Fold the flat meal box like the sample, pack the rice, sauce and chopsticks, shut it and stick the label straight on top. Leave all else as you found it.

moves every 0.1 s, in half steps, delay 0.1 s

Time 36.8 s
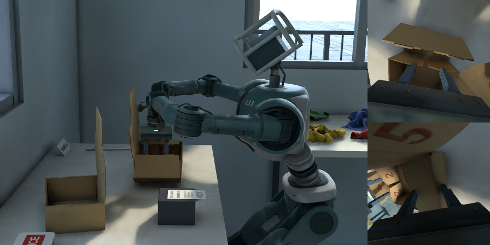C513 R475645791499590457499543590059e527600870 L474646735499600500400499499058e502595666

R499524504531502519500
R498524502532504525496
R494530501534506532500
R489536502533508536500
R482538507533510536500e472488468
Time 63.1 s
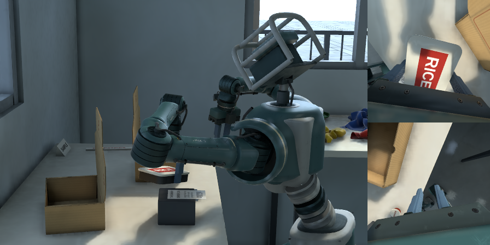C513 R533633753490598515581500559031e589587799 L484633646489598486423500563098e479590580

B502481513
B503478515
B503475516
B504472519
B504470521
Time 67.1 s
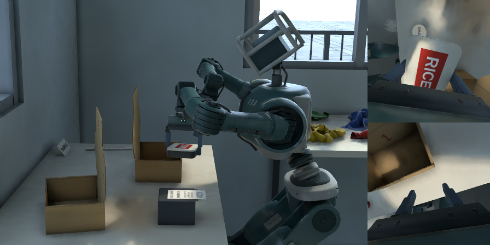C513 R512636787471596497510506599073e524581866 L497636722499599489401500515098e517589654

R506512393495456513500e444490417 L449508588508488500500
R505510395495456513500e450498414 L449508588508488502500
R506510393495454513500e457500413 L449508589508490502500
R505512395495456513500e464504417 L449508588508490500500
R505512395495456513500e470506418 L450508586508490500500
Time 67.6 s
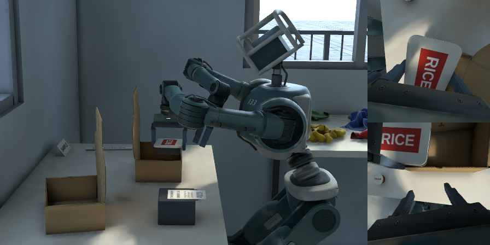C513 R513639759465592480469508595076e510578843 L484638746500600495400500506098e506589674

R505510395495456513500 L459506569508490502500
R506510393495454513500 L469504551506494501500
R505510395495456513500 L483500525
R503510396495456513500 L494498509
R503510395495456513500
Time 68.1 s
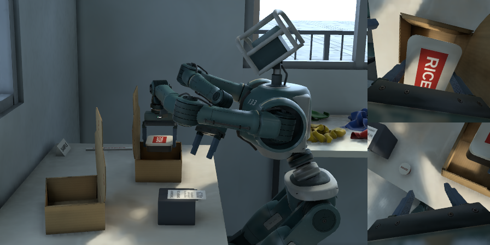C513 R514642731466586463433506574076e503581821 L476640759500600500400500500098e502591689

R505510397495456513500
R503508417496466511500 L500498500500498500500
R502506441498476508500
R498504469499486506500
R500502490
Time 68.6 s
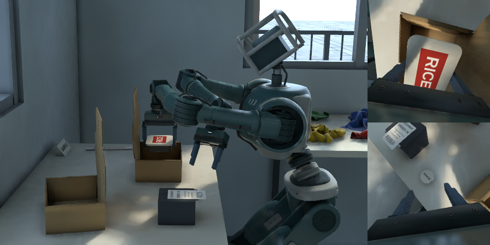C513 R515644710472582451413500550076e502585805 L476640759500600500400500499098e502591689

hold
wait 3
L502498498
hold
hold
hold
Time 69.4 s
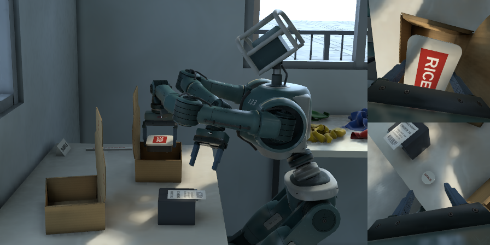C513 R515644709472582450413500549076e502585805 L476640759500600500400500499098e502591689

R491526486 L500530500
R484552470 L502562500
R481566461 L502580498
R481560463 L500574500
R484552470 L502564500
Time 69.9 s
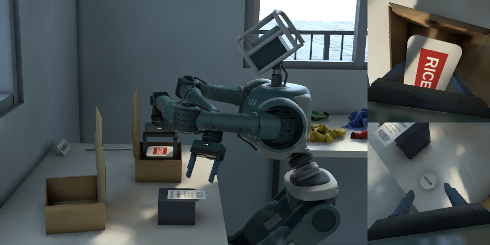C513 R512655703472582450413500549076e502591800 L476653759500600500400500499098e501596688

R485542474 L502554500
R490532481 L500540500
R493522486 L500528500
R495512493 L500512500
hold
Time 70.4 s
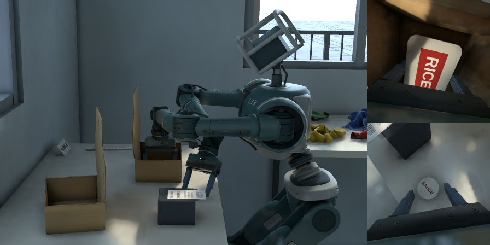C513 R509664698472582450413500549076e502598794 L476665759500600499400500499098e500603688

L500498500500500500505
R502498500500500500471 L500500500500500500510
hold
hold
hold
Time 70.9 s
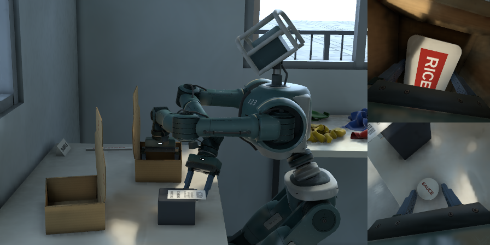C513 R509664697471582450413500549058e502598794 L476665759500600499400500499108e500604688

hold
hold
hold
hold
L500456500
L500412498
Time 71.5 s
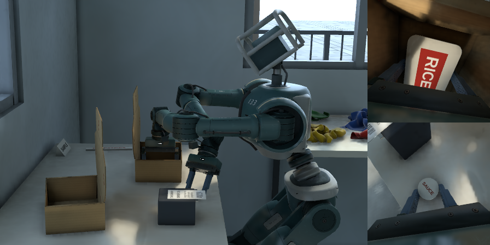C513 R509664697471582450413500549050e502598794 L476664759500600499400500499108e500604688

L501390496
L504396491500500500470
L505400475504502499500e514448472
R500494500500502500500 L507410458509504498500
R500464502500512500500 L507426436513506499500
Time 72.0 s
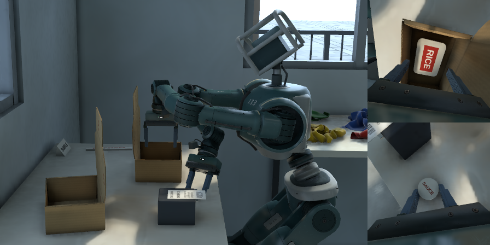C513 R509664698471582450413500549050e502598794 L477637755500600502400500500090e502591685

R498430508500524500500 L506444420516506499500
R496416520500542500500 L503460405519506498500
R493420533500556500500 L500472402517506497500
R487434551500562500500 L496480401517506497500
R480446565500564500500 L490482400517506497500
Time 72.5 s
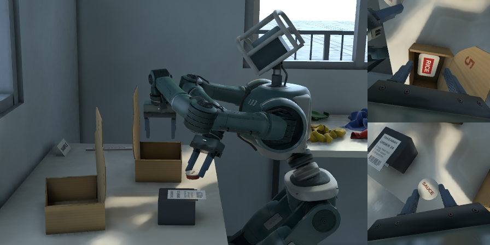C513 R508646703456582463435500576050e504588792 L478624732502598517400501506078e511590662

R474460574500566500500 L475486405517508497500
R471470580500566500500 L456488415516508499500
R470478584500564500500 L429494447516506499500
R472484586500566500500 L407498477517506497500
R470488586500566500500 L395502505517506497500e453498560
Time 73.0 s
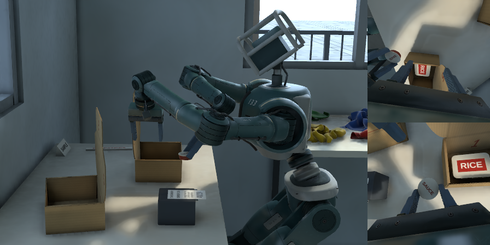C513 R501637724443582494489500599050e506580796 L466621712505594533401501512078e519595649

R470492586500564498500e503476525 L396502517516506499500e450494571
R468496585500564500500e509462526 L414502521512504500500
R470498584500566500500e515454526 L439502520508504502500
R470500584500564500500e513464527 L467502512504502501500
R468500583500564500500e512468529
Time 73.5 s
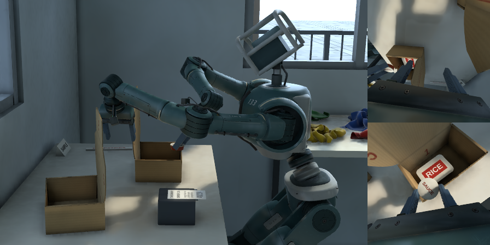C513 R493636746450582527548500588050e507572802 L444622715508589544401501517078e508594666

R466502583500564500500e506480532
R466504583500564500500e506482530 L500500502
R465506583500564500500e506484530
R463504580500564500500e499496533
R463506580500564500500e492510537
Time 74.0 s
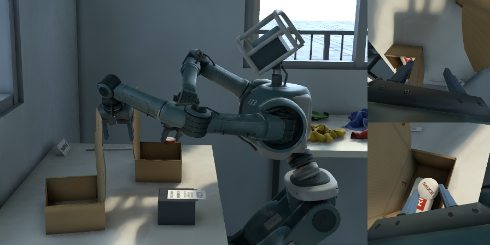C513 R484637769474582551589500546050e509566810 L444622715508589544401500517078e507594668

R463510578500562500500e490518537
R468508565500550500500e494516531
R477504544500536500500 L500500500
R489502524500520500500
hold
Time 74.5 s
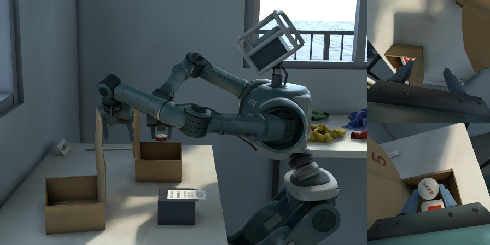C513 R477638785499582557600500501050e508570819 L444622716508589544401500517078e507594668

R500500500
hold
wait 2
R498532498500498500500
R499564496500496500500
R500580498
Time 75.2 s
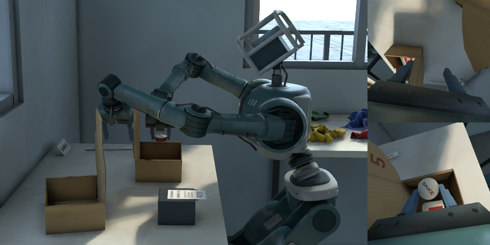C513 R476641786499582557600500501050e507571819 L444622716508589544401500517078e507594668

R500578498
R500568500
R500556500
R500542500
R500530500500500500516
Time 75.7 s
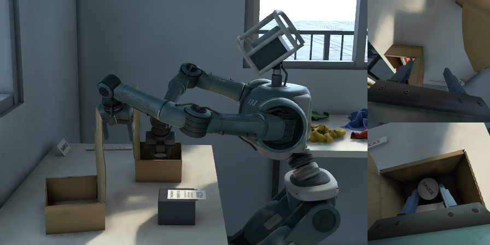C513 R477660785499582557600500502050e503581817 L444622716508589544401500517078e507594668

R500514500
R500504500
hold
hold
hold
R500458500500500500484
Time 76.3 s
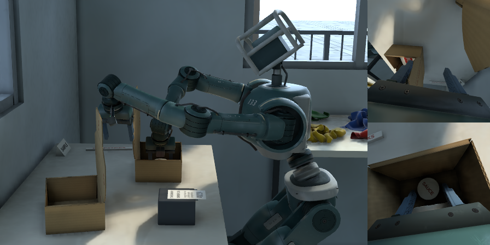C513 R477664785499582557600500502066e502584816 L444622716508589544401500517078e507594668

R500414500
R500394500e522440513
R506400501500502502500e524442513
R527414510493512507500e528444532
R547432522485524511500
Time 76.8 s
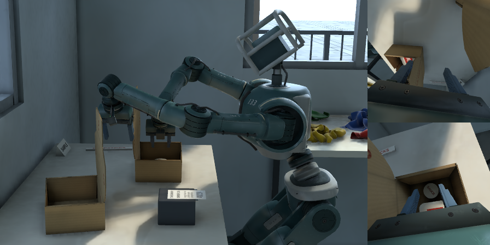C513 R477644785498582557600501502050e506573819 L444622716508589544401500517078e507594668

R540458555483532515500
R523480584480534516500
R510494602478536516500
R503498603478536516500
R497500604480536518500e563512611
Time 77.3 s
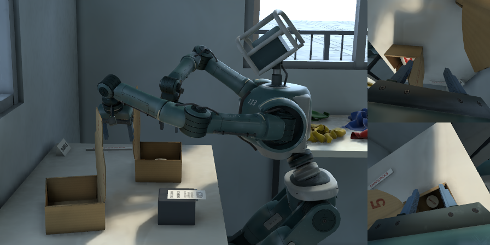C513 R485634802500590543596512474050e517565843 L444622716508589544401500517078e507594668

R493500603480536518500
R483502601480536516500
R470506598480536516500
R450512586480534516500
R432516570480534518500
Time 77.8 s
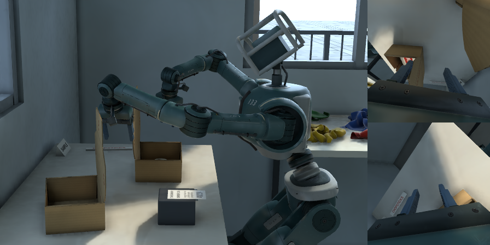C513 R482634829496597525579518441050e534573870 L444622716508589544401500517078e507594668

R418520550482536519500e500520510
R407522534480536518500e483514494
R400522518480534518500
R400524508480534518500
R400524502480534518500
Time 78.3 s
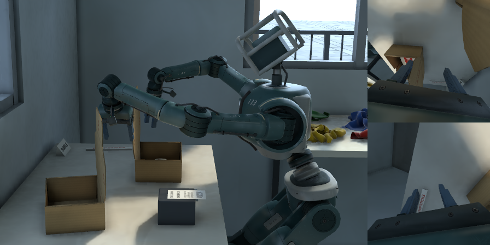C513 R460640841486599510552516416050e533579873 L444622716508589544401500517078e507594668

R401524496480534518500
R399522493479534520500
R402522492479534520500
R418518491483528515500
R440514492487520512500
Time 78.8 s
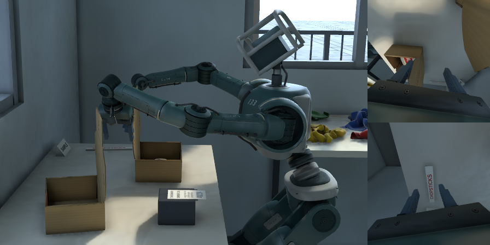C513 R434646842471596499520505402050e521586865 L444622716508589544401500517078e507594668

R469506494494510507500
R489502496
hold
hold
hold
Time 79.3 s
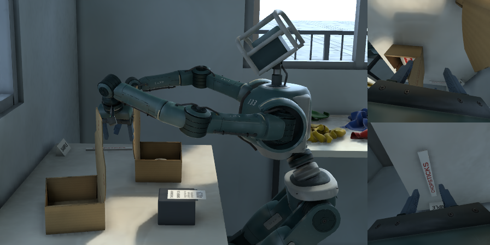C513 R425648841466594497511500401050e517588861 L444622716508589544401500517078e507594668

hold
R487534495e487510485
R473566490
R471574492500502500500
R476560495
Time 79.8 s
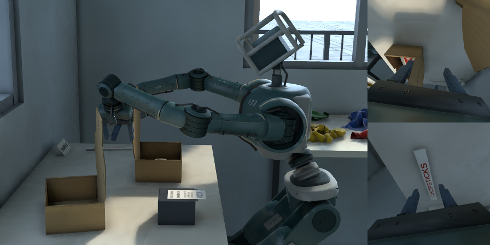C513 R422657840466594497511500401050e514591858 L444622716508589544401500517078e507594668

R484542499
R488530498
R492516500
R498506500
hold
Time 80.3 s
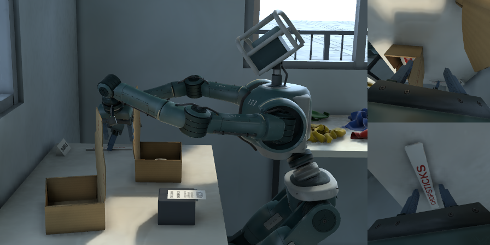C513 R418666840466594497510500401050e510598853 L444622716508589544401500517078e507594668

R500500500500500500471
hold
R500500500
hold
hold
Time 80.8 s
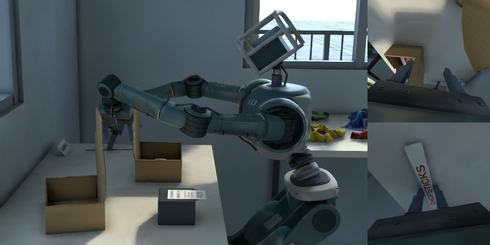C513 R419666840466594497510500401026e510598853 L444622716508589544401500517078e507594668

hold
hold
R500500500500500500496
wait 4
R500456500
R504414499500496500500
R529400498500480500500
R556422495500462500500
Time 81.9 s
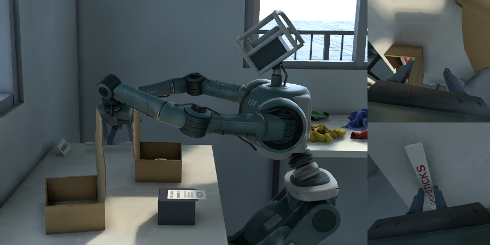C513 R419657840466594496511500401025e511594854 L444622716508589544401500517078e507594668

R577436495500450500500
R589448492500444500500
R597462494500440498500e568490565
R604476499500438498500e571496562
R606484502500440498500
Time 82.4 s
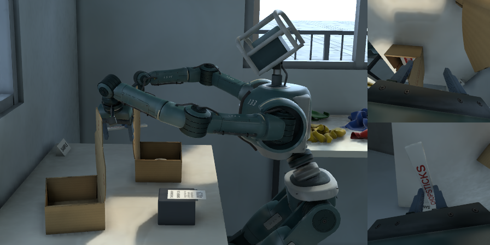C513 R439640838470594482553501415025e527587871 L444622716508589544401500517078e507594668

R608490502500440498500
R608492494500440498500
R606494481500438498500
R591496456500438498500
R573500431498440498500
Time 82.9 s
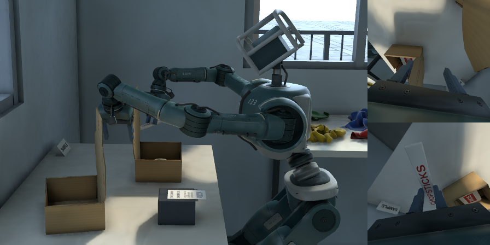C513 R467637836484594470589501455025e544590883 L444622716508589544401500517078e507594668

R551502411500440498500e475488485
R533504399500444498500e457478473
R516504393500464500500e445476462
R508506393e447480460
R502504394e446480456
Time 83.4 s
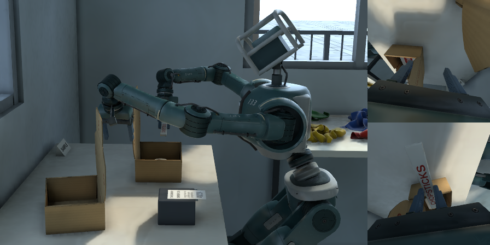C513 R479637813500594466600500502025e537587879 L444622715508589544401500517078e507594668

R498504393e443478447
R493506394498500500500
R493506394
R494504392
R494504399
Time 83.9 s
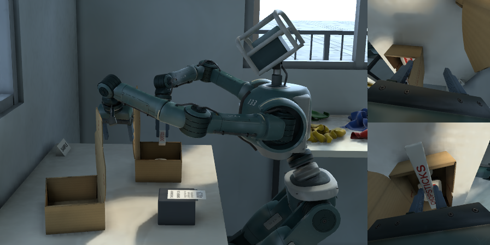C513 R478639784501594466600500502025e521582864 L444622716508589544401500517078e507594668

R495504417e462486437
R496502440
R498500469
hold
hold
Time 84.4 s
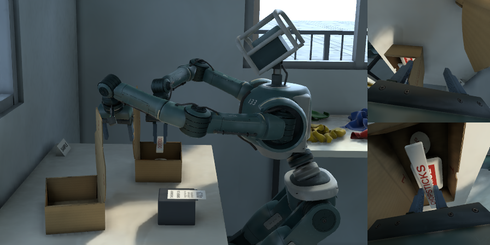C513 R477639765501594466600500502025e512580850 L444622716508589544401500517078e507594668

R500500500
R500502500
R500514502
R499528504
R497546504
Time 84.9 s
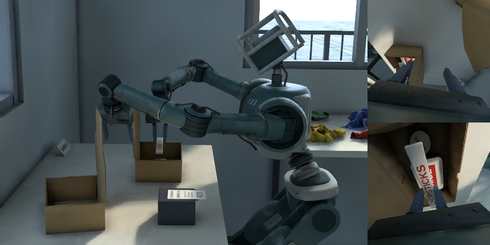C513 R476641765501594466600500502025e512580850 L444622716508589544401500517078e507594668

R498558502
R500556500
R500546500
R500536500
R500524500500500500517
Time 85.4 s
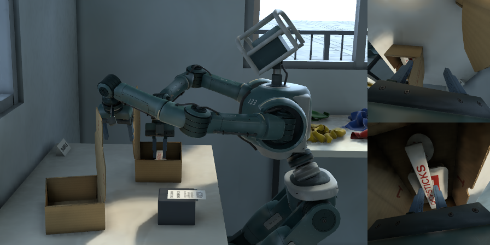C513 R476655766501594466600500502025e510586850 L444622716508589544401500517078e507594668

R500514500
hold
hold
hold
hold
R501456504500500500460e509474504
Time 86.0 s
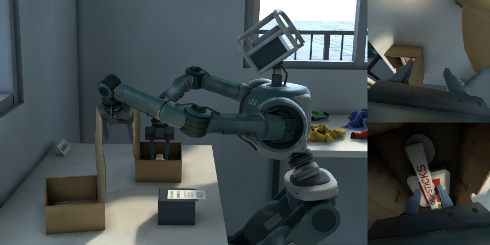C513 R476657766501594466600500502042e510588849 L444622716508589544401500517078e507594668

R500412508500500500460
R500392510500500500462
R500396512
R499394514505500505500
R501396515511500508500e524444495
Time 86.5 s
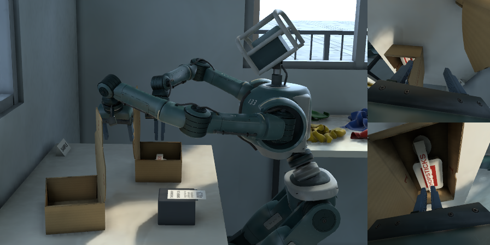C513 R476634768500594466600500502007e513579851 L444622716508589544401500517078e507594668

R501396515514502511500e523440486
R499398516514502511500e524444484
R498398518514502511500e524448483
R498398518514502511500e523450478
R496396518514502511500e522452474
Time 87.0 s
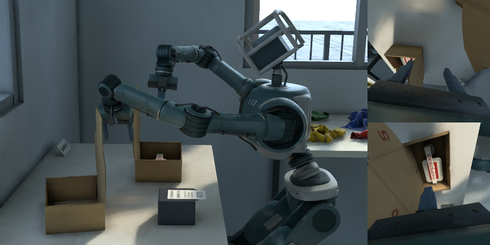C513 R476606773490597478599510501000e520565849 L444622716508589544401500517078e507594668

R488402518514502511500e519456469
R474406517514502511500e513460458
R456416515516502511500
R429444510516502511500
R409476504514502511500
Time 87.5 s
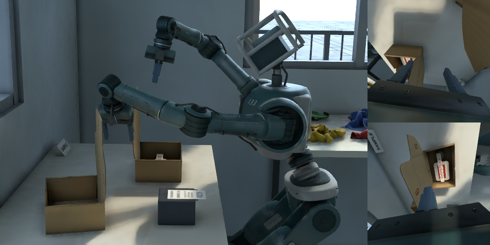C513 R469581777480598491598520502000e524554839 L444622716508589544401500517078e507594668

R416500499512502509500
R439506500509502508500
R467504499
R488502500
hold
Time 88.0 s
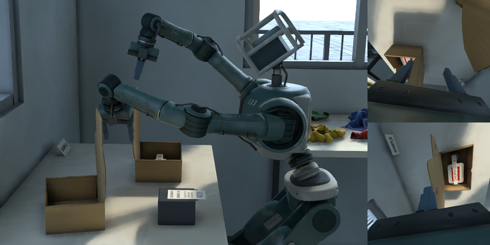C513 R453580777474597499597526502000e519555825 L444622716508589544401500517078e507594668

hold
hold
hold
R502526500
R504550501
R504546501
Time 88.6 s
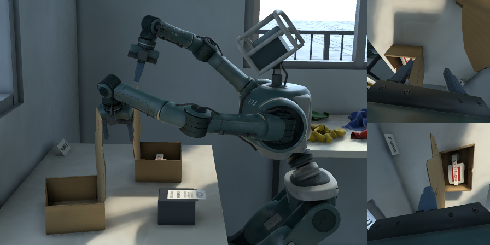C513 R453584777474597499597526502000e518555826 L444622715508589544401500517078e507594668

R508524500
R516510499
R523512499
R531516500e514492521
R537522499
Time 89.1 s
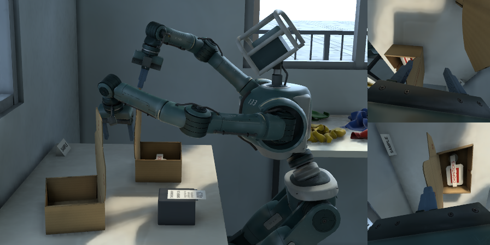C513 R457588777473596499596527502000e519556832 L444622716508589544401500517078e507594668

R543532501
R543546501
R539562500
R531574500
R523570499
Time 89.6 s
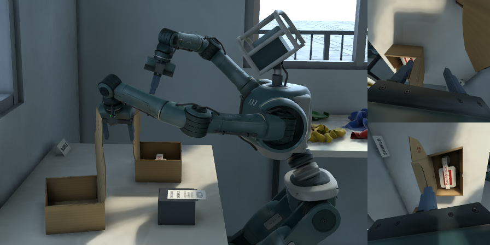C513 R469596778473596499596527502000e523555840 L444622716508589544401500517078e507594668

R515566499
R504564499
R494558499
R486550499e488512500
R480544498
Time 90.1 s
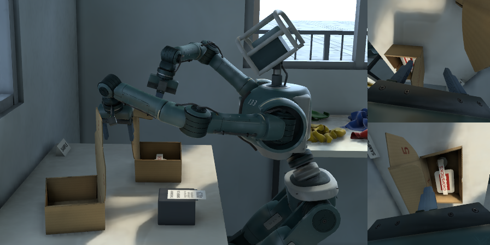C513 R471611778474597499597526502000e521560844 L444622716508589544401500517078e507594668

R474540499
R469536500
R480522500
R492508500
R498502500
